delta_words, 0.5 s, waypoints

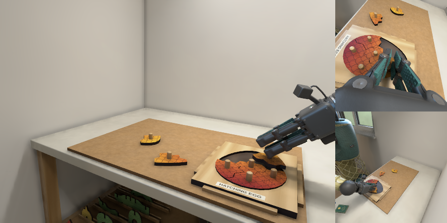R 248 185 471, -64 67 38, 51 0 86, 10. Camera 256, 1 23 97, 100 -3 0

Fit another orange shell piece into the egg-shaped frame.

R left 1 down 5 ccw 1 close 10
